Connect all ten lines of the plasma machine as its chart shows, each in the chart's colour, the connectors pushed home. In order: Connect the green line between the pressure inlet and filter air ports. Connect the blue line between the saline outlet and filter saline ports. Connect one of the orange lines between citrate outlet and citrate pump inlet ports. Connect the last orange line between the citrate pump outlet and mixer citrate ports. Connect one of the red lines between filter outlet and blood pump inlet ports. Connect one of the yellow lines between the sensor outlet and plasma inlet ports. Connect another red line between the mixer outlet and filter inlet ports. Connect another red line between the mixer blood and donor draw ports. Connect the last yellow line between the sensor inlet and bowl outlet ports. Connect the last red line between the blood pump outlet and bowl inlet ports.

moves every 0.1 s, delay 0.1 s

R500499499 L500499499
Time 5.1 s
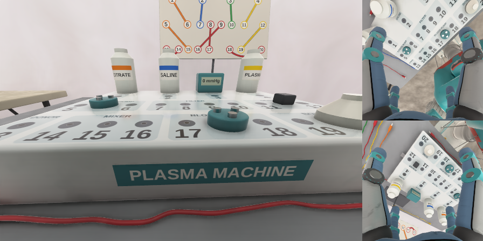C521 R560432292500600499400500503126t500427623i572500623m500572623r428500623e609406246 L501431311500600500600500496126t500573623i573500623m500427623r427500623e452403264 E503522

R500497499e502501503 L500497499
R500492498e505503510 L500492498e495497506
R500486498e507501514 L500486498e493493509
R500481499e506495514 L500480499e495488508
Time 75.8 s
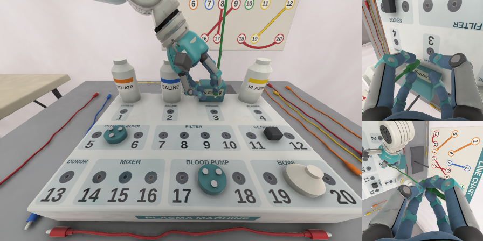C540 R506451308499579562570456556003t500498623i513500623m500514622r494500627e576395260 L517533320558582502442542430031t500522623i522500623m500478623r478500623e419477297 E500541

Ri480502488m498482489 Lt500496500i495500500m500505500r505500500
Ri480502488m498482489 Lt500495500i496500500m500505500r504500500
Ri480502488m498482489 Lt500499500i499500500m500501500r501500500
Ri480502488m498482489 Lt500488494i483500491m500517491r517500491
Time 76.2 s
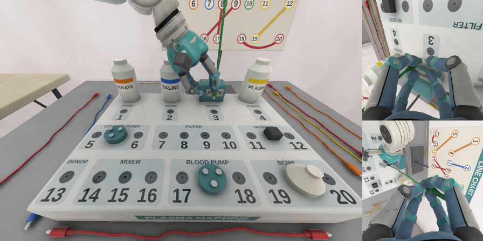C540 R506451308499579562570456556003t500498623i513500623m500514622r494500627e576395260 L517533320558582502442542430019t500516623i516500623m500484623r484500623e419477297 E500541

Ri480502488m498482489 Lt500499499i498500499m500502499r502500499
Ri480502488m498482489 Lt500488494i482500490m500518490r518500490
Ri480502488m498482489 Lt500481487i474500479m500526479r526500479
Ri480502488m498482489 Lt500476481i469500470m500532470r531500470
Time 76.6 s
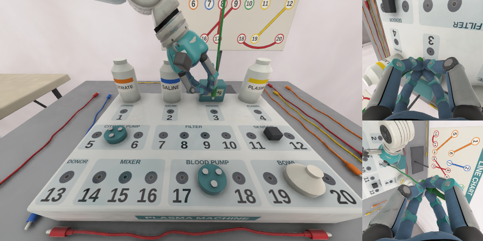C540 R506451308499579562570456556003t500498623i513500623m500514622r494500627e576395260 L517533320558582502442542430005t500510620i507500620m500492620r493500620e419477297 E500541

Ri480502487m498482489 Lt500507504i507500504m500493504r493500504
Ri480502487m498482489 Li509500505r491500505
Ri480502487m498482489
Ri480502488m498482489
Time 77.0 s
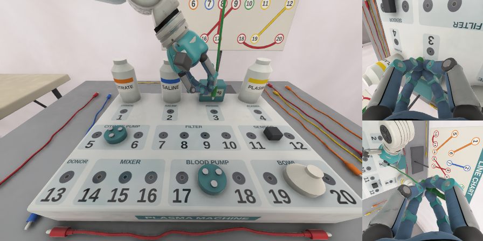C540 R506451308499579562570456556003t500498623i513500623m500514622r494500627e576395260 L517533320558582502442542430008t500511622i508500621m500490621r492500621e419477297 E500541

Ri480502488m498482489
Ri480502488m498482489
Ri480502487m498482489 Lt500499500
Ri480502487m498482489 Lt500495500i496500500m500504500r504500500
Ri480502487m498482489
Ri480502487m498482489 Lt500495500i495500500m500505500r505500500
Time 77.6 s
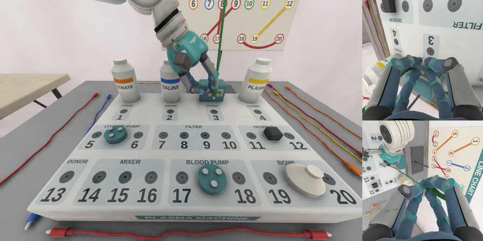C540 R506451308499579562570456556003t500498623i513500623m500514622r494500627e576395260 L517533320558582502442542430012t500512623i513500623m500487623r487500623e419477297 E500541

Ri480502487m498482489 Lt500495500i495500500m500505500r505500500
Ri480502487m498482489 Lt500495500i495500500m500505500r505500500
Ri480502487m498482489 Lt500495500i494500500m500505500r505500500
Ri480502487m498482489 Lt500497498i496500498m500503498r504500498
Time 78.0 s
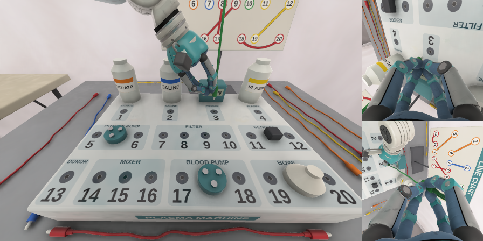C540 R506451308499579562570456556003t500498623i513500623m500514622r494500627e576395260 L517533320558582502442542430002t500507624i509500624m500492624r491500624e419477297 E500541

Ri480502487m498482489 Lt500494497i492500496m500508496r508500496
Ri480502487m498482489 Lt500493497i491500496m500508496r509500496
Ri480502487m498482489 Lt500493497i492500496
Ri480502487m498482489 Lr508500496
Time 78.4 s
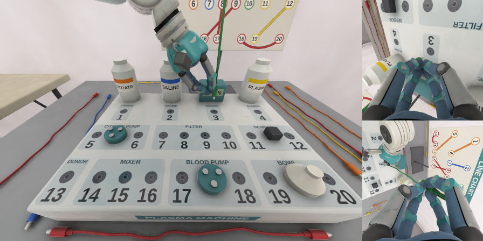C540 R506451308499579562570456556003t500498623i513500623m500514622r494500627e576395260 L517533320558582502442542430000t500506624i507500624m500493624r493500624e419477297 E500541

Ri480502487m498482489 Lt500494497
Ri480502487m498482489 Lt500500498i499500497m500501498r501500497
Ri480502487m497482489 Lt500511499i510500499m500490499r490500499
Ri480502487m497482489 Lt500517499i516500499m500484499r484500499
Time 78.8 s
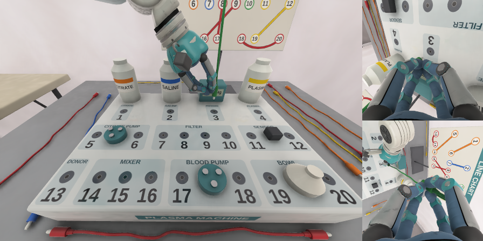C540 R506451308499579562570456556003t500498623i513500623m500514622r494500627e576395260 L517533320558582502442542430002t500507624i508500624m500492624r492500624e419477297 E500541

Ri480502487m497482489 Li514500500r486500500
Ri480503487m497482489
Ri480503487m497482489
Ri480503487m497482489
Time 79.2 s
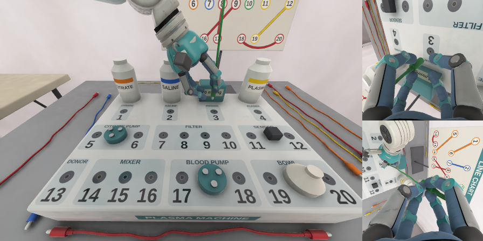C540 R506451308499579562570456556003t500498623i513500623m500514622r494500627e576395260 L517533320558582502442542430032t500523623i522500623m500478623r478500623e419477297 E500541

Ri480503487m497482489 L499498499t500504500i505500500m500495500r495500500
Ri480503487m497482489 L495495499t500504500
Ri480503487m497482489 L489490499
Ri480503487m497482489 L483481497500500502500
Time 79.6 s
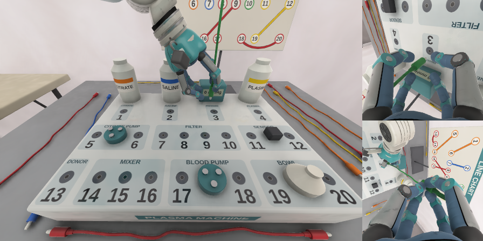C540 R506451308499579562570456556003t500498623i513500623m500514622r494500627e576395260 L516532320558582502442542430040t500527623i526500623m500474623r474500623e418477297 E500541

Ri480503487m497482489 L481473494499500505500e486474499
Ri480503487m497482489 L483466491499500508500
Ri480503487m497482489 L486465489499500510500
Ri480503487m497482489 L491472491499499509500
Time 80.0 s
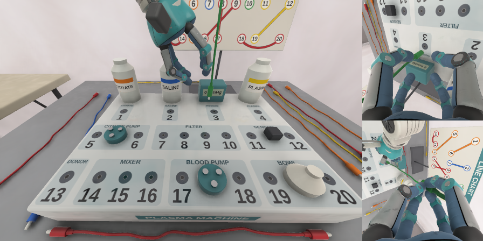C540 R506451308499579562570456556003t500498623i513500623m500514622r494500627e576395260 L508520317551586501439537430041t500527623i527500623m500473623r473500623e412467296 E500541

Ri480503487m497482489 L494482494499499506500
Ri480503487m497482489 L497491497499500503500
Ri480503487m497482489 L499496499
Ri480503487m497482489
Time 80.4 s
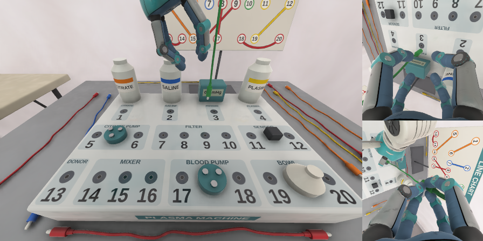C540 R506451308499579562570456556003t500498623i513500623m500514622r494500627e576395260 L505514315544590500437531429041t500527623i527500623m500473623r473500623e413459296 E500541

Ri480503487m497482489
Ri480503487m497482489 L501499499
Ri480503487m497482489
Ri480503487m497482489
Ri480503487m497482489 L500500500
Ri480503487m497482489 L502505501501500498500
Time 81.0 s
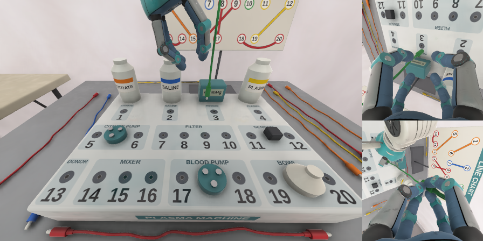C540 R506451308499579562570456556003t500498623i513500623m500514622r494500627e576395260 L506514315544590500437531429041t500527623i527500623m500473623r473500623e413459296 E500541

Ri480503487m497482489 L505513503501500496500
Ri480503487m497482489 L507523507501501493500
Ri480503487m497482489 L510529509501501490500t500496500i496500500m500504500r504500500
Ri480503487m497482489 L512528508501500491500t500493498i491500497m500508498r509500497
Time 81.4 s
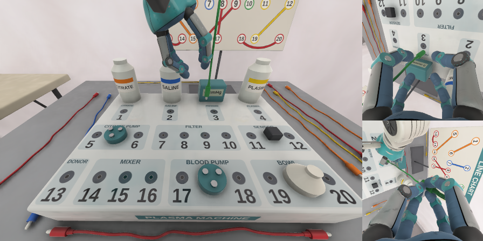C540 R506451308499579562570456556003t500498623i513500623m500514622r494500627e576395260 L508520317549587501438535430041t500527623i527500623m500473623r473500623e413465296 E500541

Ri480503487m497482489 L513522506501500494500t500479491i472500486m500527487r528500486
Ri480503487m497482489 L514516503501500497500t500494498i491500497m500508497r509500497
Ri480503487m497482489 L515512500t500485493i480500489m500520489r520500489
Ri480503487m497482489 L511507499500500499500t500511505i514500507m500487507r486500507
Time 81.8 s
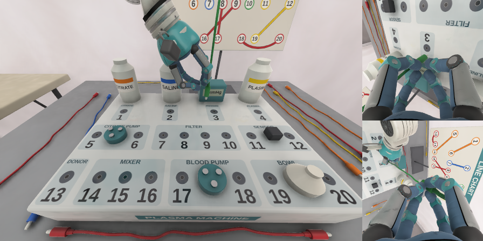C540 R506451308499579562570456556003t500498623i513500623m500514622r494500627e576395260 L514531320557582501442542430009t500513618i509500616m500490616r491500616e415475297 E500541

Ri480503487m497482489 L507503499
Ri480503487m497482489 L504500499
Ri480503487m497482489 L501499499
Ri480503487m497482489
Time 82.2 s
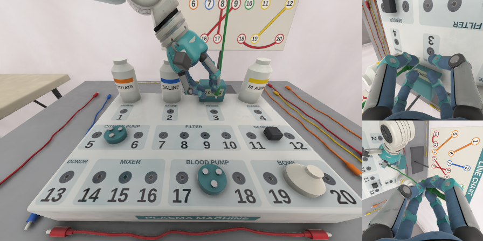C540 R506451308499579562570456556003t500498623i513500623m500514622r494500627e576395260 L517533320558581501442542430029t500522623i520500622m500480623r480500622e419477297 E500541

Ri480503487m497482489
Ri480503487m497482489 Lm500499500
Ri480503487m497482489
Ri480503487m497482489
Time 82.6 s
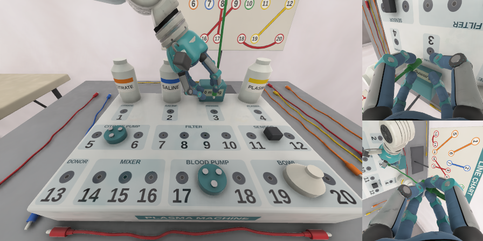C540 R506451308499579562570456556003t500498623i513500623m500514622r494500627e576395260 L517533320558581501442542430033t500523623i523500623m500477623r477500623e419477297 E500541

Ri480503487m497482489
Ri480503487m497482489
Ri480503487m497482489
Ri480503487m497482489
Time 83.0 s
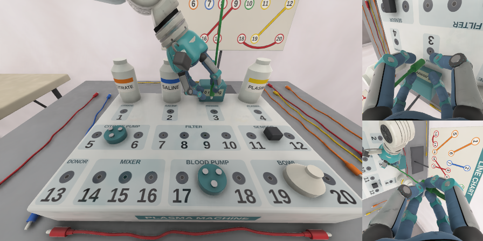C540 R506451308499579562570456556003t500498623i513500623m500514622r494500627e576395260 L517533320558581501442542430033t500523623i523500623m500477623r477500623e419477297 E500541

Ri480503487m497482489
Ri480503487m497482489
Ri480503487m497482489
Ri480503487m497482489
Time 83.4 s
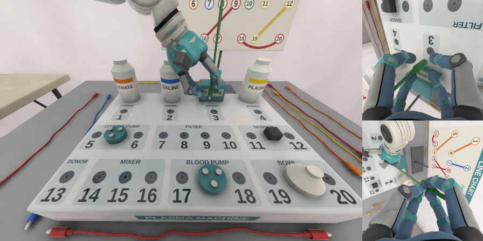C540 R506451308499579562570456556003t500498623i513500623m500514622r494500627e576395260 L517533320558581501442542430033t500523623i523500623m500477623r477500623e419477297 E500541

Ri480503487m497482489
Ri480503487m497482489
Ri480503487m497482489
Ri480503487m497482489
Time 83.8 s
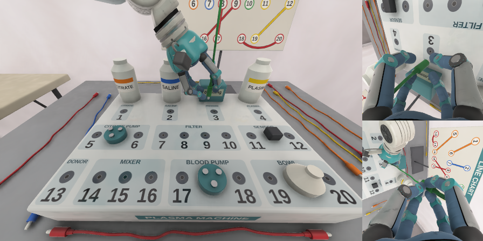C540 R506451308499579562570456556003t500498623i513500623m500514622r494500627e576395260 L517533320558581501442542430033t500523623i523500623m500477623r477500623e419477297 E500541

Ri480503487m497482490
Ri480503487m497482490
Ri480503487m496482489
Ri480503487m496482489
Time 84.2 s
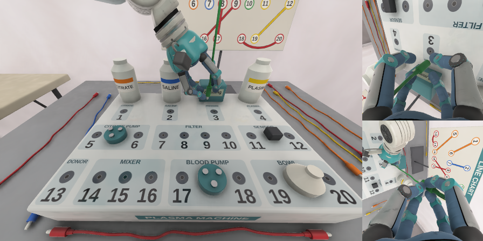C540 R506451308499579562570456556003t500498623i513500623m500514622r494500627e576395260 L517533320558581501442542430033t500523623i523500623m500477623r477500623e419477297 E500541

Ri480503487m496482489
Ri480503487m496482490
Ri480503487m496482490 Lt500495500i495500500m500505500r505500500
Ri480504487m496482489 Li490500500r510500500
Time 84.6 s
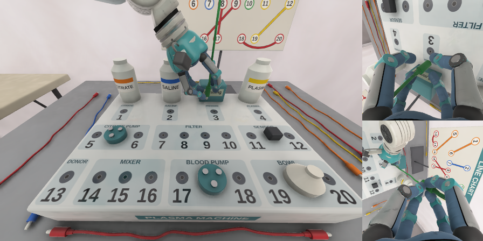C540 R506451308499579562570456556003t500498623i513500623m500514622r494500627e576395260 L517533320558581501442542430033t500523623i523500623m500477623r477500623e419477297 E500541

Ri480504487m496482489 Lt500495500i495500500m500505500r504500500
Ri480504487m496482489 Lt500495500i495500500m500505500r505500500
Ri480504487m496482490 Lt500495500i497500500m500505500r504500500
Ri480504487m496482490 Lt500494497i491500496m500509496r509500496
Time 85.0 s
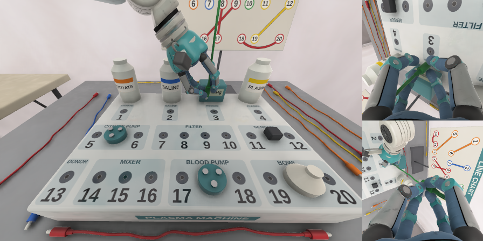C540 R506451308499579562570456556003t500498623i513500623m500514622r494500627e576395260 L517533320558581501442542430021t500517623i516500623m500483623r484500623e419477297 E500541

Ri480504487m496482490 Lt500499500i499500500m500502500r501500500
Ri480504487m496482489 Lt500492496i488500494m500512494r512500494
Ri480504487m496482489 Lt500484491i477500485m500523485r523500485
Ri480504487m496482489 Lt500476482i467500472m500533472r533500472
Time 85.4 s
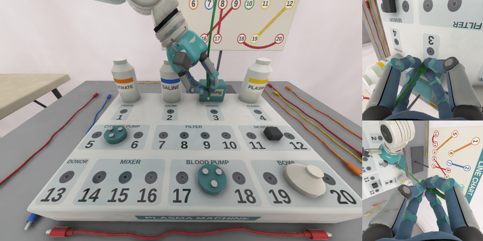C540 R506451308499579562570456556003t500498623i513500623m500514622r494500627e576395260 L517533320558581501442542430010t500512622i511500622m500489622r489500622e419477297 E500541

Ri480504487m496482490 Lt500479485i470500476m500529477r530500476
Ri480504487m496482490 Lt500482488i473500480m500526481r527500480
Ri480504487m496482490
Ri480504487m496482490
Ri480504487m496482489
Ri480504487m496482489 Lt500476482i467500471m500532472r534500470
Ri480504487m496482490 Lt500469471i460500454m500540455r540500453
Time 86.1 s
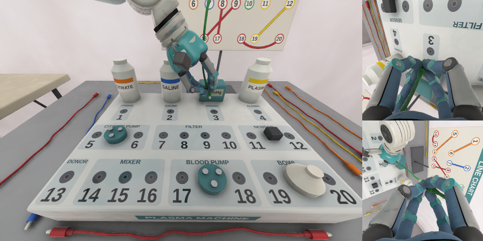C540 R506451308499579562570456556003t500498623i513500623m500514622r494500627e576395260 L517533320558581501442542430007t500510621i510500621m500490621r490500621e419477297 E500541

Ri480504487m496482490 Lt500469470i460500452m500540453r540500451
Ri480504487m496482490 Lr540500451
Ri480504487m496482490 Li460500453m500540454
Ri480504487m496482490
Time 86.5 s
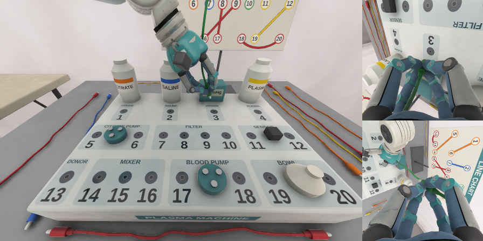C540 R506451308499579562570456556003t500498623i513500623m500514622r494500627e576395260 L517533320558581501442542430006t500509620i509500620m500490620r490500621e419477297 E500541

Ri480504487m496482489
R503501498i480504487m496482489 L501499500500500501500
R512507495i480504487m496482490 L504501501500500504500
R524513492i480504487m496482490e520500495 L507503501500500509500
R535519490i480504487m496482490e529501494 L511505502500500513500
R541523487i480504487m496482490e535505494 L513506503500500515500
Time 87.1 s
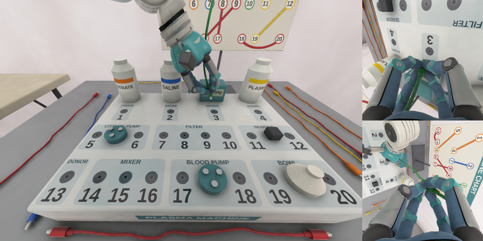C540 R511454306499579562570456556003t500498623i513500623m500514622r494500627e581395259 L519534321553585501440538430006t500509620i509500620m500490620r490500621e423475298 E500541

R542526487i480504487m496482490e537508494 L514507504500500516500
R540525488i480504487m496482490e535510493 L513507503500500516500
R533519489i480504487m496482489e529509494 L510508502500500512500
R523513491i480504487m496482489e520507496 L505509501500500507500
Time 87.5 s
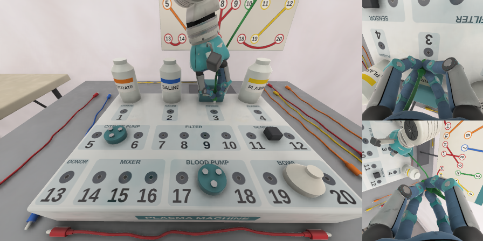C540 R529465301499578562570456556003t500498623i513500623m500514622r494500627e597398256 L524538323531595500432523430006t500509620i509500620m500490620r490500621e440472298 E500541

R511506496i480504487m496482490 L502507500500500503500
Ri480504487m496482490 L500505499
Ri480504487m496482490
Ri480504487m496482490
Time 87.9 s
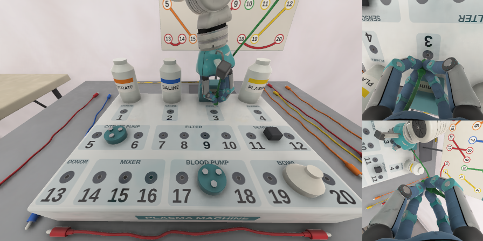C540 R535469299499579562570456556003t500498623i513500623m500514622r494500627e603400255 L525542323525597500431518430006t500509620i509500620m500490620r490500621e446473297 E500541

Ri480504487m496482490
Ri480504487m496482490
R500499499i480504487m496482490
Ri480504487m496482489 L500500500500500501500
Ri480504487m496482489 L501503500501500503500
Ri480504487m496482490 L502506499502500503500
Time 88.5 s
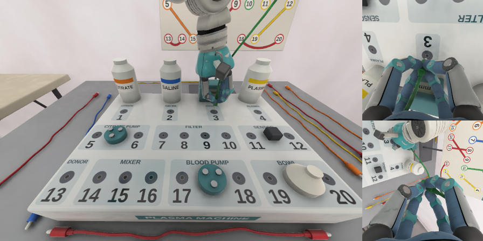C540 R535469299499579562570456556003t500498623i513500623m500514622r494500627e603400255 L525542323524597500431517430006t500509620i509500620m500490620r490500621e447473297 E500541

Ri480504487m496482490 L501507499502500502500
Ri480504487m496482490 L500507499
Ri480504487m496482489 L500507499
Ri480504487m496482489 L500505499
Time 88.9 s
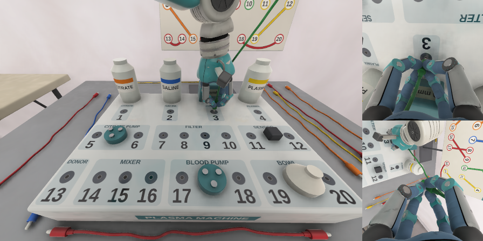C540 R535469299499579562570456556003t500498623i513500623m500514622r494500627e602400255 L525546323521598502430517430006t500509620i509500620m500490620r490500621e449474297 E500541

Ri480504487m496482489 L500503499
Ri480504487m496482489
Ri480504487m496482489
Ri480504487m496482489
Ri480504487m496482489 L500502499
Ri480504487m496482489 L500504500
Ri480504487m496482489 L500508500
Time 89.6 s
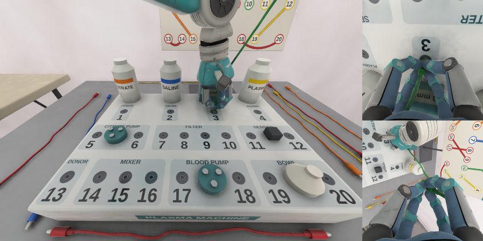C540 R535469299499579562570456556003t500498623i513500623m500514622r494500627e602400255 L525547323521598502430517430006t500509620i509500620m500490620r490500621e449475297 E500541

Ri480504487m496482489 L500511499t500470472r540500450
Ri480504487m496482489 L500513499
Ri480504487m496482489 L500512500t500469471m500540453r540500452
Ri480504487m496482489 L500512500499500501500
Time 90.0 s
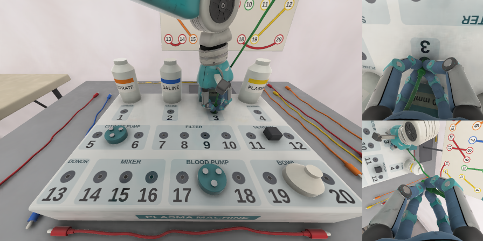C540 R535469299499578562570456556003t500498623i513500623m500514622r494500627e603400256 L526549324522598503431517430006t500509620i510500620m500490620r490500620e450476297 E500541

Ri480504487m495482489 L500511500
Ri480504487m495482489 L500509500
Ri480504487m495482489 L500506500
Ri480504487m495482489 L500504500
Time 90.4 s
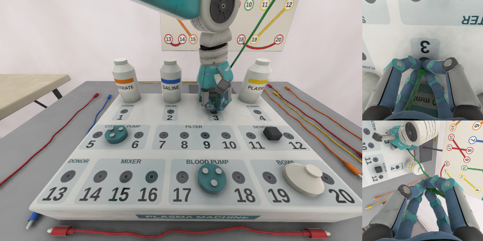C540 R535469299499578562570456556003t500498623i513500623m500514622r494500627e603400256 L526549324521598502430517430006t500509620i510500620m500490620r490500620e450476297 E500541

Ri480504487m495482489 L500503500
Ri480504487m495482489
Ri480504487m495482489
Ri480504487m495482489
Ri480504487m495482489 Lt500478483i468500473m500532473r532500472
Ri480504487m495482489 Lt500494497i491500495m500509495r509500495
Ri480504487m495482489 Lt500501500i501500500m500499500r499500500
Ri480504487m495482489 Lt500502500i502500500m500498500r498500500
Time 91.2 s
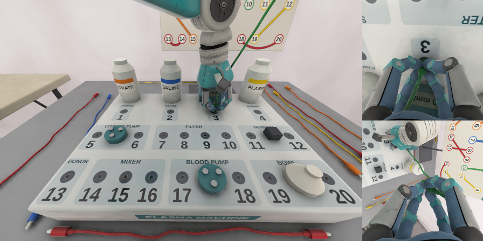C540 R535469299499579562570456556003t500498623i513500623m500514622r494500627e603400255 L526548323521598502430516430008t500511621i510500621m500490621r489500621e450476296 E500541

Ri480505487m495482489 Lt500503500i502500500m500497500r497500500
Ri480505487m495482489 Lt500505500i505500500m500495500r494500500
Ri480505487m495482489 Lt500508501i507500501m500493501r492500501
Ri480505487m495482489 Lt500507502i508500502m500493502r493500502
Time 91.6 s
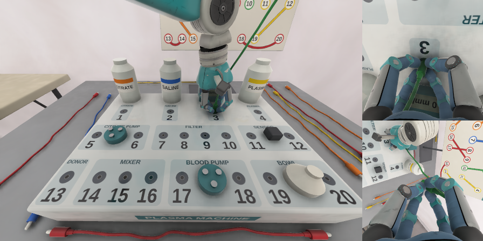C540 R535469299499579562570456556003t500498623i513500623m500514622r494500627e602400255 L525550323521598502430516430017t500515621i515500621m500485621r485500621e450477296 E500541

Ri480505487m495482489 Lm500495502r495500502
Ri480505487m495482489
Ri480505487m495482489 L499498499t500502501m500498501
Ri480505487m495482489 L497494499
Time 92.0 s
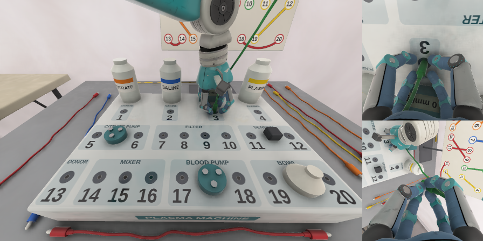C540 R535469299499579562570456556003t500498623i513500623m500514622r494500627e602400255 L525550323521598502430516430027t500520622i521500623m500480623r479500623e450477296 E500541

Ri480505487m495482489 L494487499t500502501r499500500
Ri480505487m495482489 L488477500t500501500
Ri480505487m495482489 L483468499
R499502501i480505487m495482489 L477461499
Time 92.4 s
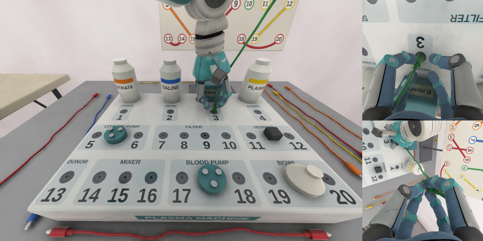C540 R535469299499579562570456556003t500498623i513500623m500514622r494500627e602400255 L522543323521598502430516430030t500522623i521500623m500479623r479500623e446473297 E500541

R498508505i480505487m495482489 L475458499500499500500t500506500i507500500m500493500r494500500
R496519513i480505487m495482489 L476461500500496501500m500492500r493500500
R495530518499500500500i480505487m495482489 L481468501499492501500t500505500
R494539519i480505487m495482489e480512529 L486476503499487502500
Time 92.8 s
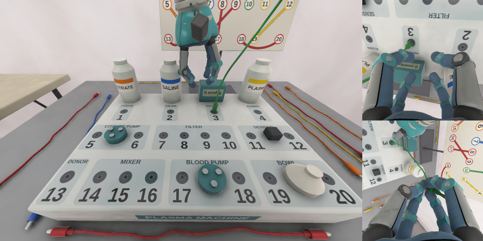C540 R534476304499579562570456556003t500498623i513500623m500514622r494500627e600401259 L511526323520598503433516427041t500527623i526500623m500473623r474500623e434462299 E500541

R493544516i480505487m495482489 L490481503498483502500m500499500
R491546510t500515490i479505487m495481489r530500481 L492483502498482502500e497484498
R492547505500500500500i480505487m495481489r529500481 L493485502499482502500
R493548501i480505487m495481489 L492486503499482503500
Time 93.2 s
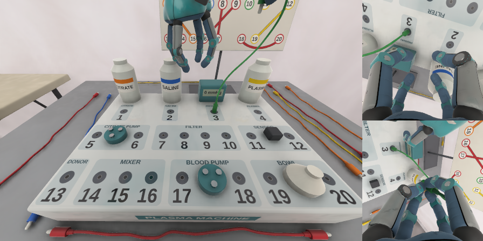C540 R531496310499579561570457557003t500498623i513500623m500514622r494500627e591408273 L507518325517598505453513412044t500528623i528500623m500471623r472500623e430455298 E500541

R495548497i480505487m495481489e476530530 L490488504499482503500
R496548492500500500500i480505487m495481489e476532528 L489492505500481502500
R496547486i480505487m495481489e476536526 L488495505500481501500
R496544478i480505487m495481489e475538524 L486497505500482501500
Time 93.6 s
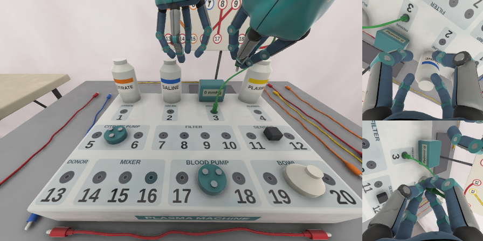C540 R528518308500579561570457557003t500498623i513500623m500514622r494500627e580421286 L502514327512599508480511403044t500528623i528500623m500471623r472500623e429450297 E500541

R497539473i480505487m495481489e475537520 L486499505500482501500
R498534473499500500500i480505487m495481489e477536515 L486499505501482501500
R499530478i480505487m495481489e480534511 L486499505502482501500
R499527488i480505487m495481489e487530509 L486499505502482500500
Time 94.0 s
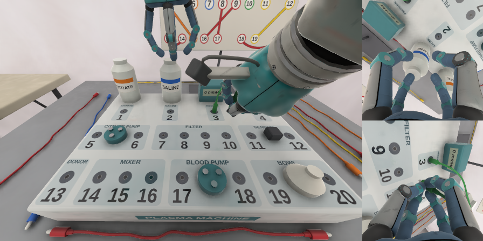C540 R527535297499580560570458557003t500498623i513500623m500514622r494500627e569438295 L496514330508599512507511401044t500528623i528500623m500471623r472500623e426448297 E500541

R500523495i480505487m495481489e491525506 L486498505502481499500
R501516499i480505487m495481489 L486498506502481499500
R500509499i480505487m495481489 L486499506502481499500
R500504499i480505487m495481489 L486499505502482499500
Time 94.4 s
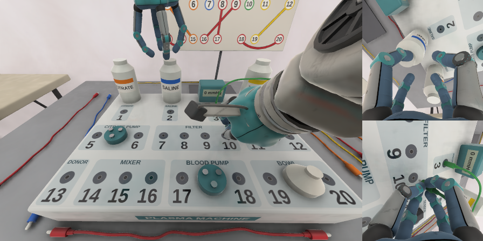C540 R527544295499580560570458557003t500498623i513500623m500514622r494500627e565448298 L490514332505599516535514407044t500528623i528500623m500471623r472500623e422446296 E500541

Ri480505487m495481489 L486498505502482500500
Ri480505487m495481489 L485498505502481500500
Ri480505487m495481489 L486499505502481499500
Ri480505487m495481489 L486499505502482499500
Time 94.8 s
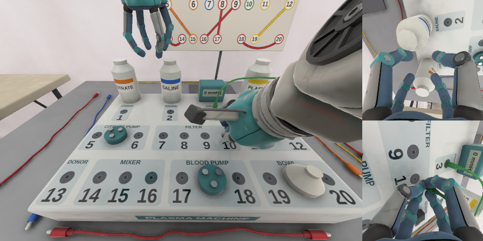C540 R527545295499580560570458557003t500498623i513500623m500514622r494500627e564450298 L483514335500598520560516422044t500528623i528500623m500471623r472500623e419445295 E500541

Ri480505487m495481489 L486498506503482499500
Ri480505487m495481489 L486498506503482498500
Ri480505487m495481489 L486499505503482498500
Ri480505487m495481489 L485499505504482497500
